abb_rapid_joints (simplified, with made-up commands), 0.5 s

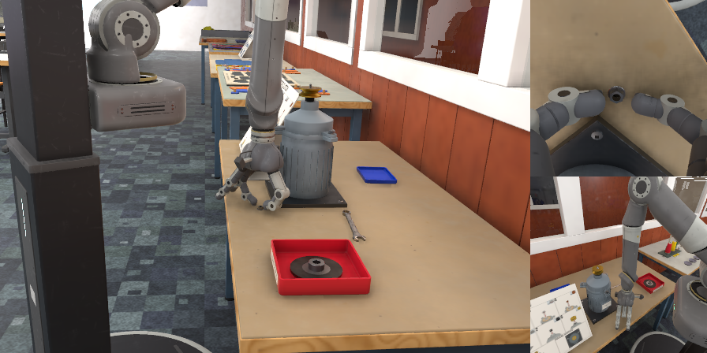R joints 5 48 1 135 25 -3 -134, 395 -22 9, 0 0 -100, -28 96 0, 24, tips 0 -25 158, 30 118 163, 0 23 160, -30 124 157. Torso joints 763. Base. Camera -317 -1035 488, 55 77 -31, 82 -57 4
MoveAbsJ [5.2,47.6,1.5,134.8,25.4,-3.0,-134.5], v10, fine, tool0;
g_MoveTo 24.3;
Set_thumb [0.0,-25.1,157.9];
Set_index [30.3,118.1,162.7];
Set_middle [0.0,22.6,159.5];
Set_ring [-30.3,124.2,157.2];
Set_torso [762.5];
Set_base [0.0,0.0,0.0];

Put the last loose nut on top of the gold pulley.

MoveAbsJ [5.4,47.6,1.6,134.8,25.3,-3.2,-134.5], v10, fine, tool0;
g_MoveTo 14.6;
Set_thumb [0.0,-20.1,157.9];
Set_index [30.3,124.6,157.1];
Set_middle [0.0,17.2,159.8];
Set_ring [-30.3,124.3,157.1];
